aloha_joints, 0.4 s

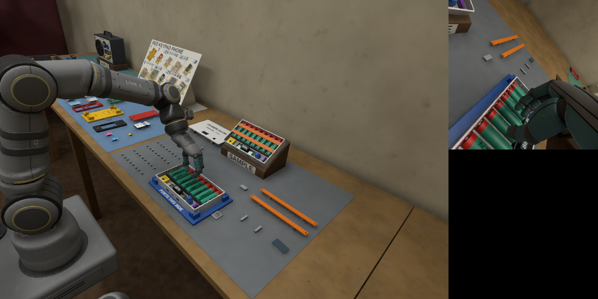R joints 17 4 20 109 -40 75 105, 415 -94 64, -4 0 -100, 0 -100 0, 23, tips 12 21 105, 20 58 106, 5 56 105. Torso joints 417. Base. Camera 51 -585 508, 60 61 -52, 73 -68 6
[0.303, 0.074, 0.349, 1.910, -0.695, 1.311, 1.837, 0.29, 0.012, 0.021, 0.105, 0.020, 0.058, 0.106, 0.005, 0.056, 0.105, 0.417, 0.000, 0.000, 0.000]

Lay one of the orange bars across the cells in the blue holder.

[0.303, 0.074, 0.349, 1.910, -0.695, 1.311, 1.838, 0.76, 0.013, -0.011, 0.103, 0.013, 0.089, 0.104, 0.005, 0.037, 0.065, 0.417, 0.000, 0.000, 0.000]
